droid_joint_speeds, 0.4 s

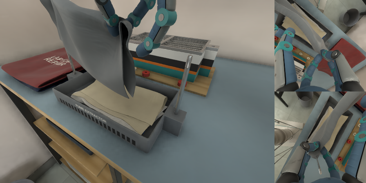R joints 75 14 -50 112 68 -99 136, 341 76 212, 15 36 -92, 83 -56 -8, 0, tips 0 -8 123, 98 0 107, 0 5 120, -46 0 123. L joints 92 66 -68 110 -73 95 -143, 418 227 265, -1 -1 -100, -88 47 0, 0, tips 0 9 124, 75 0 122, 0 -3 117, -36 0 123. Torso joints 430. Base. Head 12 36. Camera 163 18 239, 80 16 -58, 20 -98 0

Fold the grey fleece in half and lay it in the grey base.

[0.43, 0.00, -0.29, -0.44, 0.55, -0.04, 0.03, 1.00, 0.000, 0.000, 0.000, 0.000, 0.000, 0.000, 0.000, 0.000, 0.000, 0.000, 0.000, 0.000, -0.17, 0.01, -0.06, 0.15, -0.17, -0.16, -0.15, 1.00, 0.000, 0.000, 0.000, 0.000, 0.000, 0.000, 0.000, 0.000, 0.000, 0.000, 0.000, 0.000, 0.000, 0.000, 0.000, 0.000, 0.00, 0.00]
